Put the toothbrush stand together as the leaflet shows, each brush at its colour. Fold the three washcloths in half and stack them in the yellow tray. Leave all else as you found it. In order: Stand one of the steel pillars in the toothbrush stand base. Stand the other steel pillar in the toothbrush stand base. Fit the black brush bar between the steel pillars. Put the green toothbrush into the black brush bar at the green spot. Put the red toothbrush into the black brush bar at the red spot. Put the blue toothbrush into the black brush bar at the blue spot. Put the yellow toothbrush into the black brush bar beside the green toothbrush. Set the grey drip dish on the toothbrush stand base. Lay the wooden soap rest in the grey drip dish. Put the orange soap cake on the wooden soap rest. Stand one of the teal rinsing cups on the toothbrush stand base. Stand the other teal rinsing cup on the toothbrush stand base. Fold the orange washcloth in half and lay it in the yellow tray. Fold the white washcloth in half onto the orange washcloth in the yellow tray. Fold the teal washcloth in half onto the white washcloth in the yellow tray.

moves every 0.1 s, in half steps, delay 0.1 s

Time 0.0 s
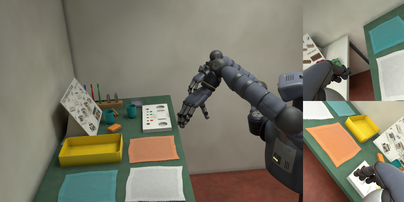C523 R559674683500600500407500464096t515488623i521606624m504606625r487607622l472604602e641675688 L532643538500600500593500536096t515512623i521394624m504394625r487393622l472396602e605627493

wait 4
Re504496501 Le499492494
hold
Re507494500 L501502498e498488489
Re508492499 Le496488488
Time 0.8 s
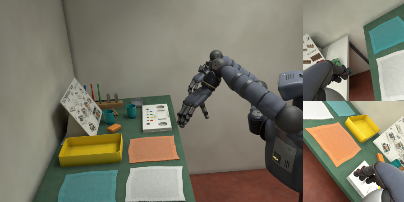C523 R559673683500600500407500464096t515488623i521606624m504606625r487607622l472604602e641674688 L532643539500600500593500536096t515512623i521394624m504394625r487393622l472396602e605626492

Re508490499 Le496486488
Re508492499 Le497486490
R500502500e510490500 Le498482489
Re511488498 L500500500e496482488
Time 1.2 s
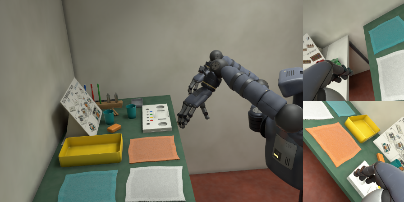C523 R559674683500600500407500464096t515488623i521606624m504606625r487607622l472604602e643672688 L532643538500600500593500536096t515512623i521394624m504394625r487393622l472396602e605622489

Re511486498 Le495480487
R501500498e511486498 Le495480487
Re512484496 Le495478487
Re512482496 Le496476488
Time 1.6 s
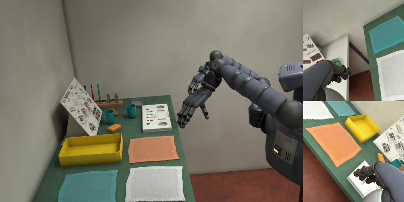C523 R559674683500600500407500464096t515488623i521606624m504606625r487607622l472604602e646668688 L532643538500600500593500536096t515512623i521394624m504394625r487393622l472396602e603618486

Re512480496 Le495474487
Re512480496 Le495474487
Re512478496 Le495472487
Re513476495 Le494472488
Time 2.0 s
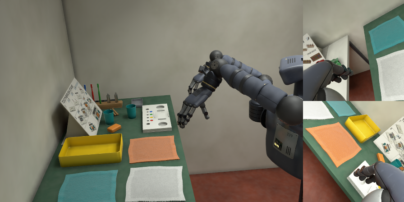C523 R559674683500600500407500464096t515488623i521606624m504606625r487607622l472604602e648665687 L532643538500600500593500536096t515512623i521394624m504394625r487393622l472396602e603613484

Re513476495 Le492472487
Re513476495 Le492472487
Re513474495 Le493470490
Re513474495 L500502500e493472490
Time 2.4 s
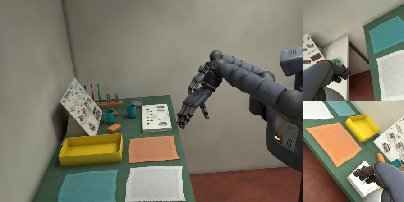C523 R559674683500600500407500464096t515488623i521606624m504606625r487607622l472604602e651660686 L532643538500600500593500536096t515512623i521394624m504394625r487393622l472396602e601607482

Re511474495 Le493472490
Re511474495 Le493472493
Re511474495 Le493472493
Re511474495 Le493474493
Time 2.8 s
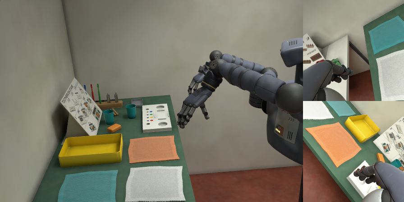C523 R559674683500600500407500464096t515488623i521606624m504606625r487607622l472604602e653654685 L532643539500600500593500536096t515512623i521394624m504394625r487393622l472396602e600601480

Re509474494 Le493474493
Re509474494 Le492474494
Re508472496 Le492474494
Re508472496 Le492474494
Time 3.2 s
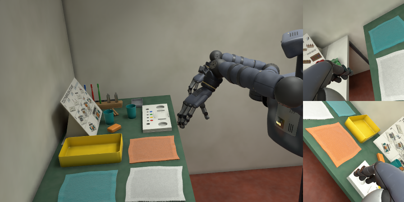C523 R559674683500600500407500464096t515488623i521606624m504606625r487607622l472604602e655648684 L531643538500600500593500536096t515512623i521394624m504394625r487393622l472396602e598595478

Re506472495 Le491474496
Re506472495 Le491472496
Re506470495 Le492472497
Re506472495 Le491474499
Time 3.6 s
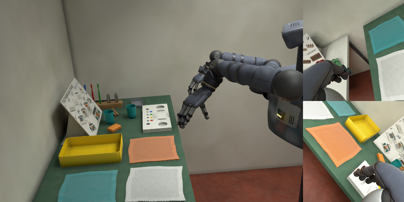C523 R559674683500600500407500464096t515488623i521606624m504606625r487607622l472604602e657640683 L531643538500600500593500536096t515512623i521394624m504394625r487393622l472396602e596588477

Re505472496 Le491476499
Re505472496 Le491476499
Re503472495 Le491476499
Re502472497 Le491476499
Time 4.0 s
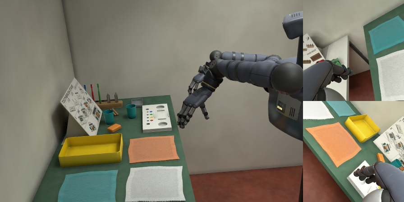C523 R559674683500600500407500464096t515488623i521606624m504606625r487607622l472604602e658634682 L532643538500600500593500536096t515512623i521394624m504394625r487393622l472396602e594582477

Re502474497 Le491476499
Re502474497 Le490476500
Re502470497 Le490476500
Re502470497 Le490476500
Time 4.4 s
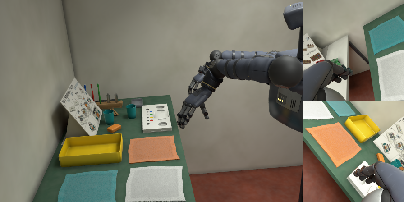C523 R559674683500600500407500464096t515488623i521606624m504606625r487607622l472604602e658630682 L531643538500600500593500536096t515512623i521394624m504394625r487393622l472396602e592579477

Re500472497 Le490476500
Re500472497 Le490476503
Re500474497 L502498501e492478501
R500498500e500478497 Le492482501
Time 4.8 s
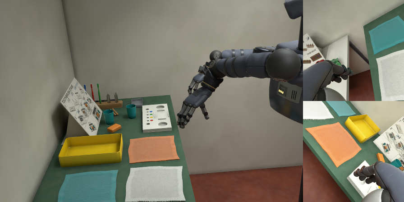C523 R559674683500600500407500464096t515488623i521606624m504606625r487607622l472604602e658623681 L531643538500600500593500536096t515512623i521394624m504394625r487393622l472396602e590573477

Re500480497 Le493484503
Re498482499 Le494486501
Re498484499 Le494488501
Re498484499 Le494488501
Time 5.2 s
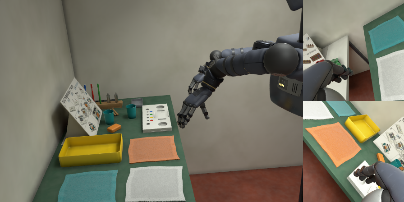C523 R559674683500600500407500464096t515488623i521606624m504606625r487607622l472604602e658618681 L532643539500600500593500536096t515512623i521394624m504394625r487393622l472396602e588569478

Re498486499 Le496488502
Re500488500 Le497490500
Re500490500 Le497492500
hold
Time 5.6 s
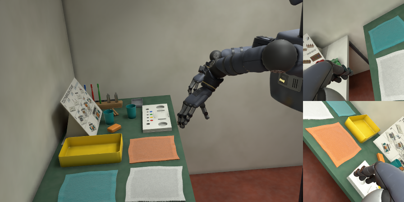C523 R559674683500600500407500464096t515488623i521606624m504606625r487607622l472604602e657615680 L532643539500600500593500536096t515512623i521394624m504394625r487393622l472396602e587567478

R500498500e500494500 Le497494500
Re501494498
hold
hold
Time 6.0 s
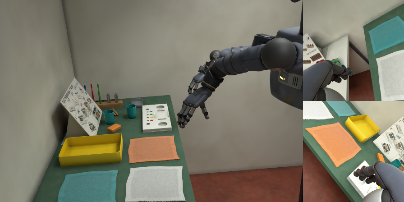C523 R559674683500600500407500464096t515488623i521606624m504606625r487607622l472604602e657614680 L532643539500600500593500536096t515512623i521394624m504394625r487393622l472396602e587566478

hold
R503500492 L503498495
R509506463500494500500e505464506 L516500474500498500500
R519516432500488500500e505432513 L532502452
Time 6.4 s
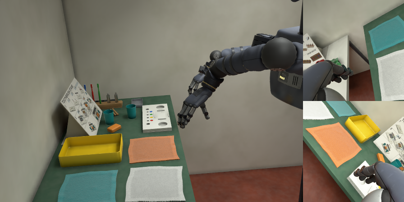C523 R559674680500600500407500463096t515488623i521606624m504606625r487607622l472604602e658612681 L533643537500600500593500537096t515512623i521394624m504394625r487393622l472396602e588566476

R523520416500484500500e497418518 L540504440500498500500
R524518411500484500500e482422519 L541506439500496500500
R521520415500486500500e467420523 L540506440500496500500
R522522417500486500500e447420523 L539506442500496500500
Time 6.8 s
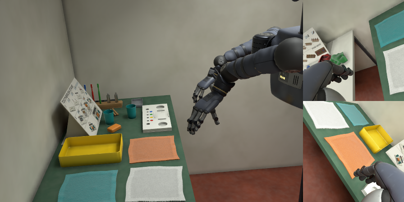C523 R564679662500600500412500452096t515488623i521606624m504606625r487607622l472604602e654594685 L542644524500600500592500539096t515512623i521394624m504394625r487393622l472396602e594564465

R522522417500486500500e432430523 L539506445
R521522415500486500500e448470517 L539504445498498499500
R523520413497484500500e483524507 L539504442498496499500
R521520415497484500500e512564501 L540504440500496500500
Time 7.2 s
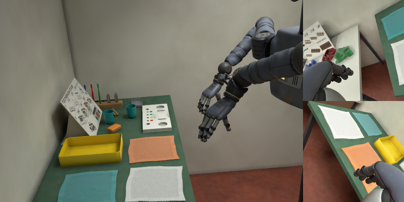C523 R569683646500600500417500444096t515488623i521606624m504606625r487607622l472604602e644585688 L549646513500600500591500540096t515512623i521394624m504394625r487393622l472396602e600564456

R522520417500486500500 L542504441501496498500
R520520421500486500500 L541504446
R515514437500488500500 L530504458500498500500e536500467
R510510455500492500500 L518504471
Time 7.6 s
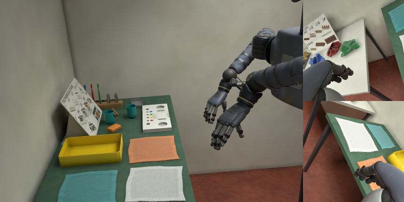C523 R573688628500600500424500435096t515488623i521606624m504606625r487607622l472604602e646600688 L558646501500600500590500543096t515512623i521394624m504394625r487393622l472396602e611565445

R508510469500496500500e470504508 L513504478498498499500
R507510473501496498500e424466527 L515504479
R509510470501494498500e385446531 L516500477
R509510463500492500500e369450522 L516502474500498500500
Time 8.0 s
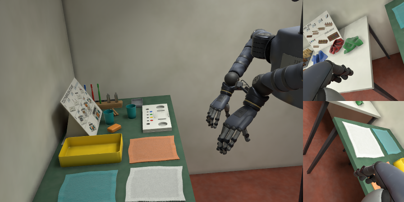C523 R575690621500600501426501432096t515488623i521606624m504606625r487607622l472604602e639601690 L561647496500600500590500544096t515512623i521394624m504394625r487393622l472396602e616565441

R510510455499492502500e368468509 L518504471
R511508454499492502500e379486497 L519504470
R511510454500492500500e386502488 L522502469500498500500
R515514442500490500500e362518470 L529502459
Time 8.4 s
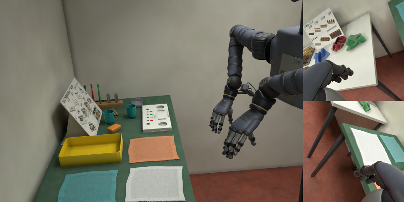C523 R578692612500600501431500427096t515488623i521606624m504606625r487607622l472604602e611594692 L565648489500600500589500545096t515512623i521394624m504394625r487393622l472396602e623566436

R517518424500488500500e339536450 L536504449500498500500e573536456
R520520413497486500500e351556433 L539506442500496500500e585552453
R522522410500486500500e386572429 L541508439e591554462
R523522413500486500500e417580431 L540506440500496500500e592550467
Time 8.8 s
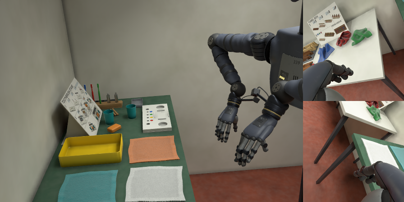C523 R582696596500600500438500421096t515488623i521606624m504606625r487607622l472604602e580601682 L573649478500600500588500547096t515512623i521394624m504394625r487393622l472396602e637573428

R525520417500486500500e442584434 L541506443e596552475
R524520419500484500500e455582432 L542504444500496500500
R522522417500484500500e455574422 L541504443
R520522416500486500500e455564412 L539506442500496500500
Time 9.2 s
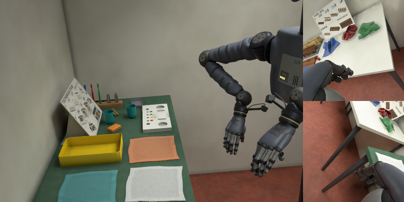C523 R587702575500600500449500414096t515488623i521606624m504606625r487607622l472604602e563623662 L583650464500600500587500549096t515512623i521394624m504394625r487393622l472396602e664585423

R521520415500486500500e460558408 L539506442
R521520415500484500500e467552408 L541506443498498499500
R521520422499486502500e475544414 L537506448498496499500
R514512453497492500500 L523502467
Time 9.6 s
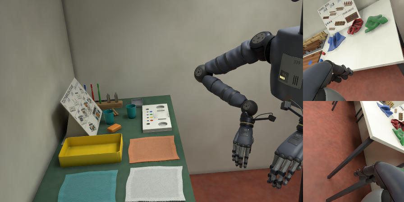C523 R592706559500600501457501410096t515488623i521606624m504606625r487607622l472604602e557632647 L591651453500600500586500551096t515512623i521394624m504394625r487393622l472396602e680591424

hold
R499500502 L499500502500500500500
R498500503500500500500
hold
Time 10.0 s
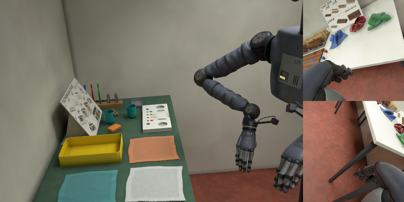C523 R593707555500600500459500409096t515488623i521606624m504606625r487607622l472604602e556636640 L593652451500600500586500552096t515512623i521394624m504394625r487393622l472396602e686594426

hold
hold
hold
Re510508510
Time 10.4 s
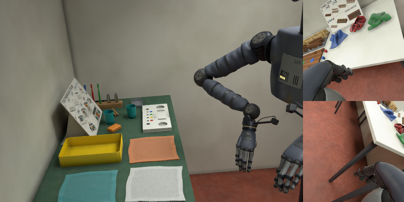C523 R593707555500600500459500409096t515488623i521606624m504606625r487607622l472604602e555635640 L593652450500600500586500552096t515512623i521394624m504394625r487393622l472396602e686594426

R500500500e532524530
Re550534543
Re556536542
Re558534539
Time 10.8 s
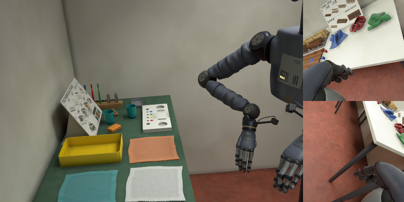C523 R593707555500600500459500409096t515488623i521606624m504606625r487607622l472604602e564642647 L593652451500600500586500552096t515512623i521394624m504394625r487393622l472396602e686594426

Re559532535
Re561532531
Re562532527 L500500500
Re564530524
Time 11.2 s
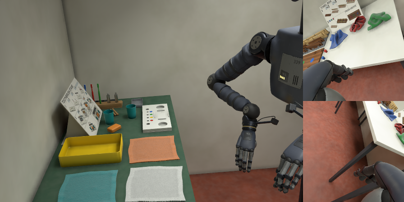C523 R593707555500600500459500409096t515488623i521606624m504606625r487607622l472604602e577649654 L593652450500600500586500552096t515512623i521394624m504394625r487393622l472396602e686594426

Re565528519
Re567526516
Re571526511
Re575526509
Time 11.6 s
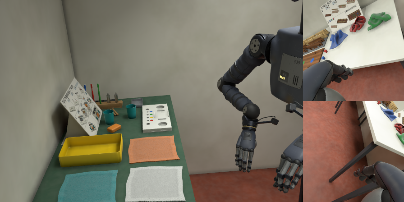C523 R593707555500600500459500409096t515488623i521606624m504606625r487607622l472604602e592654657 L593652451500600500586500552096t515512623i521394624m504394625r487393622l472396602e686594426

Re576526503
Re580524498
Re583522493
Re585520487
